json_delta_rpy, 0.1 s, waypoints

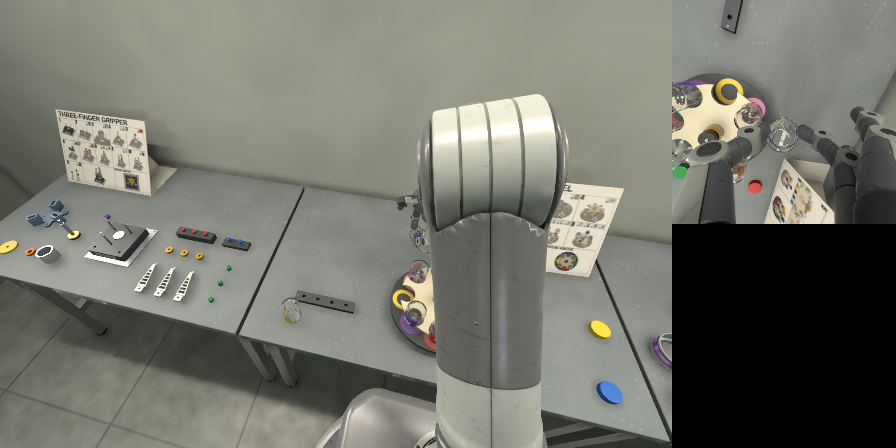R 596 87 215, 8 13 -99, 95 30 12, 34, tips 0 -30 175, 30 95 176, 0 27 178, -30 94 176. Base. Camera 16 176 854, 64 17 -75, 25 -97 0

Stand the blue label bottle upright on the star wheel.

{"arm": {"position": {"x": -14.2, "y": -59.6, "z": -10.4}, "rotation": {"roll": 19.6, "pitch": 9.1, "yaw": -4.5}, "grip": 0.13, "thumb": {"thumb_x": 0.0, "thumb_y": 20.4, "thumb_z": -7.4}, "index": {"index_x": 0.0, "index_y": -0.3, "index_z": 0.1}, "middle": {"middle_x": 0.0, "middle_y": -32.2, "middle_z": -13.7}, "ring": {"ring_x": 0.0, "ring_y": 0.8, "ring_z": -0.3}}}
